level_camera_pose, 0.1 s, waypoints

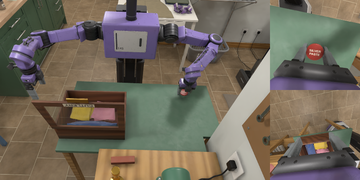R -451 706 640, 0 100 0, 0 0 100, 92. L 345 890 811, 0 99 17, 100 0 -3, 53. Base. Camera 931, 3 73 68, 100 -4 0
R387677410500600500500500600092 L586722453500599517600500497053 B500500500

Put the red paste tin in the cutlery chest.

R387677410500600499500501600092 L579713451503598517599500483048
